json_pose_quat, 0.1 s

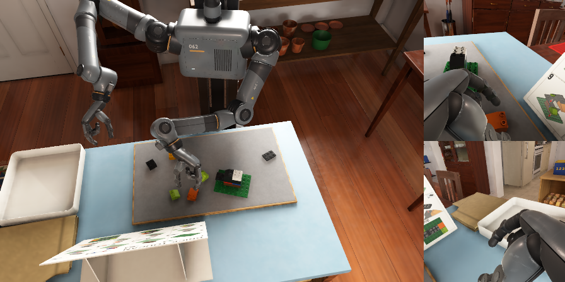R 500 -362 162, 53 41 -74, 62 -78 1, 27, tips 17 16 123, 26 76 124, 6 44 75, -13 40 67. L 611 -31 72, 66 -4 -75, 7 -99 11, 26, tips 17 -17 124, 26 -76 125, 6 -44 75, -13 -41 66. Base. Camera 1116 147 1029, -59 -10 -80, -12 99 -3
{"right": {"position": [0.500, -0.362, 0.162], "rotation": [0.116, -0.881, -0.309, -0.340], "gripper": 0.027, "thumb": [0.017, 0.016, 0.123], "index": [0.026, 0.076, 0.124], "middle": [0.006, 0.044, 0.075], "ring": [-0.013, 0.040, 0.067]}, "left": {"position": [0.611, -0.031, 0.072], "rotation": [0.041, 0.934, 0.051, 0.352], "gripper": 0.026, "thumb": [0.017, -0.017, 0.124], "index": [0.026, -0.076, 0.125], "middle": [0.006, -0.044, 0.075], "ring": [-0.013, -0.041, 0.066]}, "base": [0.000, 0.000, 0.000]}

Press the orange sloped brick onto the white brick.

{"right": {"position": [0.499, -0.361, 0.162], "middle": [0.006, 0.044, 0.074], "ring": [-0.013, 0.040, 0.066]}, "left": {"position": [0.613, -0.029, 0.068], "rotation": [0.042, 0.934, 0.049, 0.352]}}
